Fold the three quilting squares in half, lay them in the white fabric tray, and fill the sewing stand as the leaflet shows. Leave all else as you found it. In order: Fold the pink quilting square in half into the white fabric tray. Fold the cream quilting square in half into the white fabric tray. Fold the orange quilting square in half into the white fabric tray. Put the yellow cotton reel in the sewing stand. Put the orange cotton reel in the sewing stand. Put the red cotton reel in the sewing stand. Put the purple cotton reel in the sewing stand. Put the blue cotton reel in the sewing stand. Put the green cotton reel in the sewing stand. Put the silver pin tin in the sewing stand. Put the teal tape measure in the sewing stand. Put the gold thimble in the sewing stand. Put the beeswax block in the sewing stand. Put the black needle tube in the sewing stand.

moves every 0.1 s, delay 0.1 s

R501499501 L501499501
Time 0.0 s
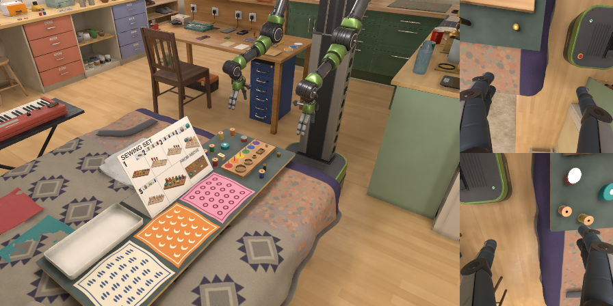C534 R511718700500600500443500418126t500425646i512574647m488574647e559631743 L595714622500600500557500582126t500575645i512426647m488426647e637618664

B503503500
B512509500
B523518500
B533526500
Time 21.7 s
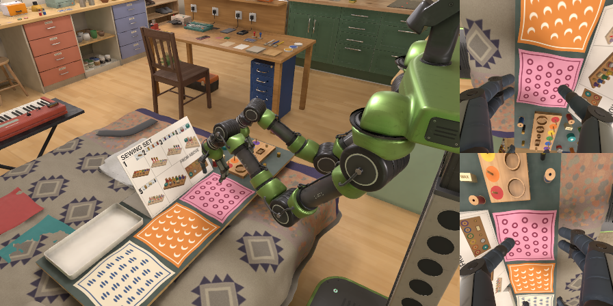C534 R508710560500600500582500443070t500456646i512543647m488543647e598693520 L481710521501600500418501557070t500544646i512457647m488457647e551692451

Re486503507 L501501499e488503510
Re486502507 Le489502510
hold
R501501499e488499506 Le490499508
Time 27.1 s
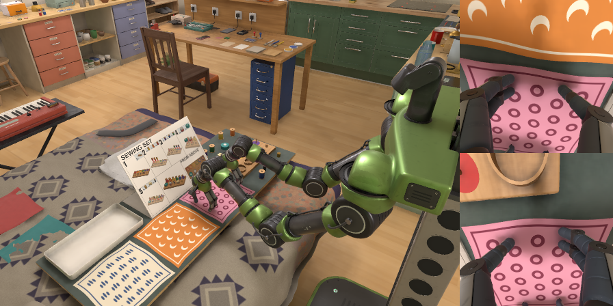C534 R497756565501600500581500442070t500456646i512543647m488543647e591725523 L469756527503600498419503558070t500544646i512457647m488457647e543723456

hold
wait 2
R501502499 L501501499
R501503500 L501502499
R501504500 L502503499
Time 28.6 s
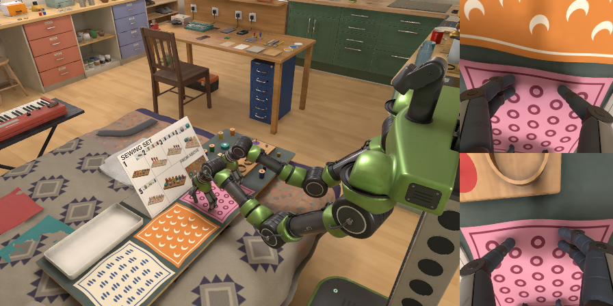C534 R497757565501600500581499442064t500459646i512540646m488540646e591725523 L469757527502600499419502558064t500542645i512461647m488461647e543723456

Rt500512500i500488500m500488500 Lt500488500i500511500m500511500
Rt500509498i500493499m500493499 Lt500495499i500505499m500505499
Rt500518495i500486497m500486497 Lt500485496i500512497m500512497
Rt500525491i500481495m500480495 Lt500476492i500519494m500518494
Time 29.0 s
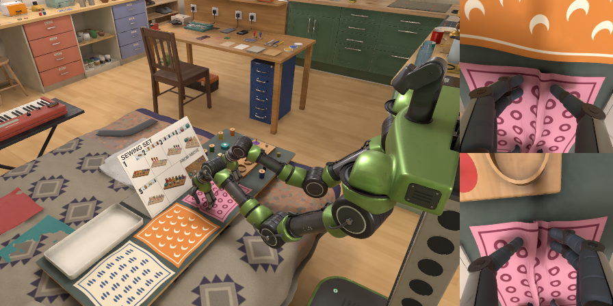C534 R497757565501600500581500442039t500472645i512528646m488528646e591725523 L469757527502600498419502558041t500530645i512472646m488472646e543723456

Ri500483496 Lt500477493i500518495m500518495
Rt500511497i500489498m500489498 Lt500487497i500511498m500511498
Rt500499503i500497501m500497501 Lt500499502i500503501m500504501
Rt500495505i500501503m500501503 Lt500504504i500499502m500499502
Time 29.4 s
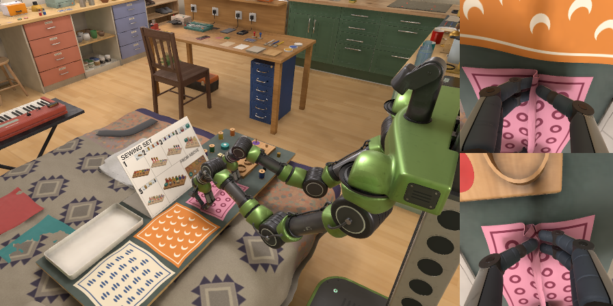C534 R497758565501600500581499442001t500493638i512511642m488511642e591725523 L469757527503600498419503558001t500507639i512490642m488490642e543723456

Rt500494505i500503503m500503503 Lt500505504i500498502m500498502
Lt500505503i500498502m500498502
Rt500497502 L501500499t500504502i500498502m500498502
Ri500502502 Lt500504502m500498502
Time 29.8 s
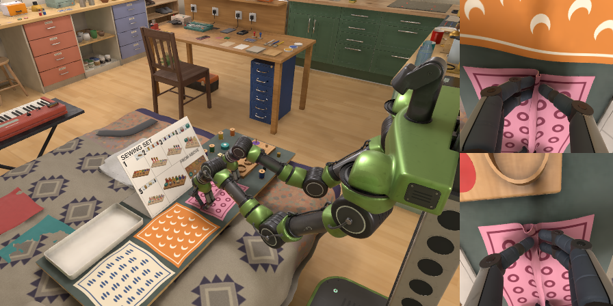C534 R497757565501600500581500442007t500488643i512512644m488512645e591725523 L469757527503600498419503558008t500512643i512488645m488488645e543723456

Rt500497502i500503502 Li500499501
Rt500503499i500498500m500498500 Lt500498499i500503499m500503499
Rt500511495i500492497m500492497 Lt500489495i500510496m500510496
Rt500519490i500486494m500485494 Lt500481491i500516493m500516493
Rt500517492i500487495m500486495 Lm500514494
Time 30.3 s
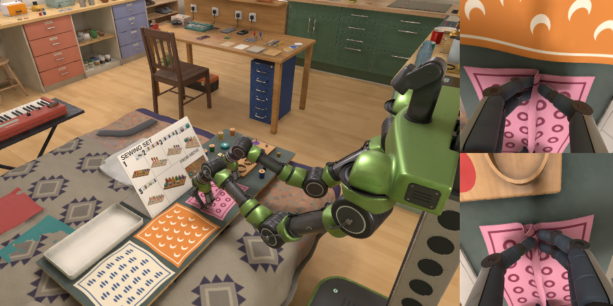C534 R497757565501600500581500442000t500492642i512509644m488509644e591725523 L469757527503600498419503558000t500508641i512492644m488492644e543723456

Lt500487494i500512496
Lm500511496
Ri500488495m500488495
Rt500515492m500487495 Lt500486493m500512495
Li500512494
Li500513494
Ri500488495
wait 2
R502498500 L501497499
R502493500t500516492 L501493499
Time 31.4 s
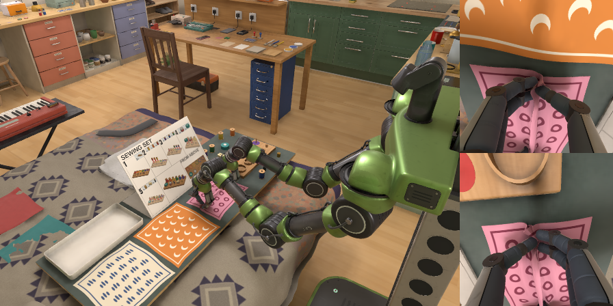C534 R497757565501600500582500442000t500493642i512508644m488508644e591725523 L469757527503600498419503558000t500507641i512493644m488494644e543723456

R501487500m500487494 L501487499
R501481500i500488495 L501481499
R501476499 L501475499
R501471499 L501470499
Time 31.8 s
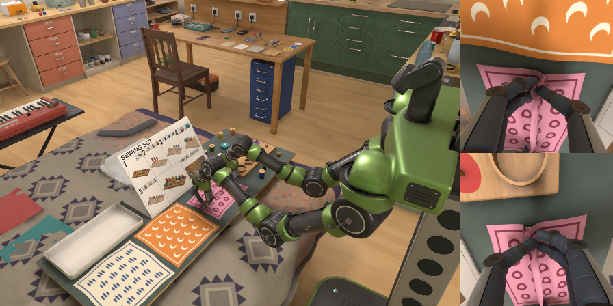C534 R497754565501600500581499442000t500494642i512507644m488508645e591725523 L469754527503600498419503558000t500507641i512494644m488494644e542722456

R501468499 L501468499
R502467500 L501467499
R501466500 L501467499
R501466500 L501466500
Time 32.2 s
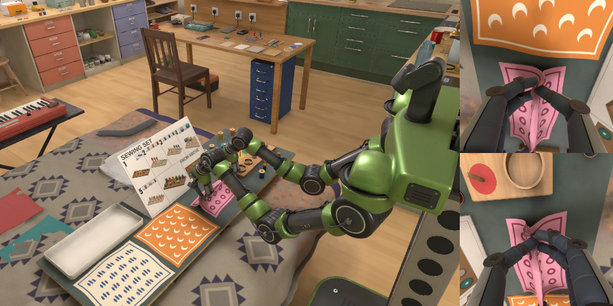C534 R497744565501600500582500442000t500493642i512507644m488508645e588722524 L469744526503600498419503558000t500507641i512494644m488494644e541720458

R501467499 L502467499
R501467499 L502467499
R502471499 L501470499
R502474500 L501474499
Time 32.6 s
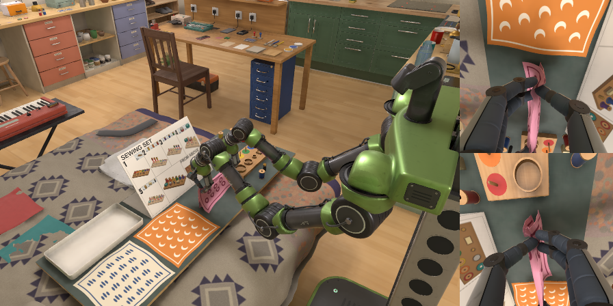C534 R497734565501600500581500442000t500493642i512507644m488508645e585718525 L469733526503600498419503558000t500506641i512494644m488494644e538716461

R502480500 L501480499
R501485500 L501485499
R501491499i500487495
hold
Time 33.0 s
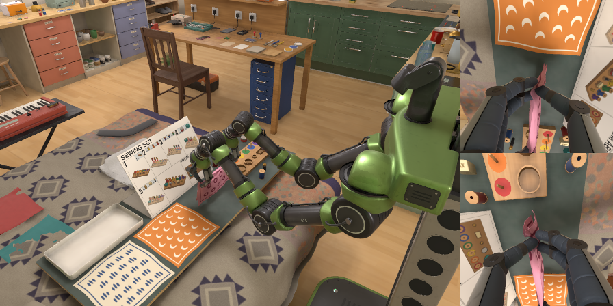C534 R497726565501600500581500442000t500493642i512507644m488508645e583715526 L469726527503600498419503558000t500506641i512494644m488494644e537713462

Rt500516492
Rm500486494
Ri500487494
L502500499
